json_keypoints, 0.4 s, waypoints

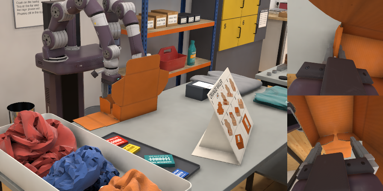R 425 -129 97, 0 0 -100, 100 -5 0, 94. L 466 94 32, 38 -3 -93, -8 -100 0, 16. Base. Camera 1691 -1250 731, -64 68 -34, 72 69 3
{"right": {"points": [425.4, -128.6, 217.4, 368.4, -125.5, 97.4, 482.3, -131.7, 97.3]}, "left": {"points": [421.1, 97.4, 143.2, 464.9, 75.7, 32.2, 467.6, 111.6, 32.0]}, "base": [0.0, 0.0, 0.000]}

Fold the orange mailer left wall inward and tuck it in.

{"right": {"points": [426.6, -129.1, 216.4, 369.5, -125.9, 96.5, 483.3, -132.1, 96.4]}, "left": {"points": [421.2, 96.4, 124.1, 464.2, 77.5, 12.6, 466.6, 109.2, 12.6]}, "base": [0.0, -0.1, 0.000]}
